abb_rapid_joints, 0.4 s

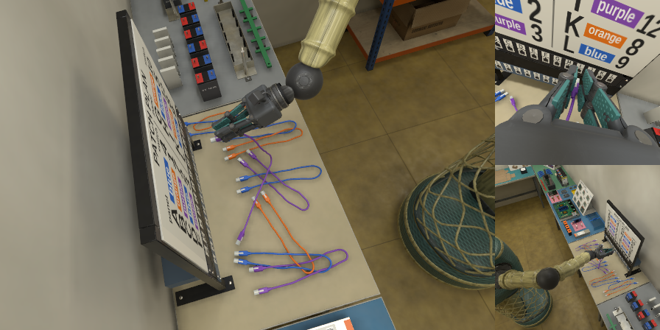R joints 141 43 15 107 14 36 127, 909 -433 1078, 92 -12 -36, -14 -99 -1, 13. Torso joints 620. Base. Camera 981 38 1757, -11 -46 -88, -89 43 -12
MoveAbsJ [140.7,42.7,15.2,107.2,13.6,36.1,126.9], vmax, fine, tool0;
g_MoveTo 12.5;
Set_torso [620.3];
Set_base [0.0,0.0,0.0];

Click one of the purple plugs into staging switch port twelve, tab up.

MoveAbsJ [131.9,48.8,17.3,101.3,3.7,36.6,129.7], vmax, fine, tool0;
g_MoveTo 0.0;
Set_torso [619.5];
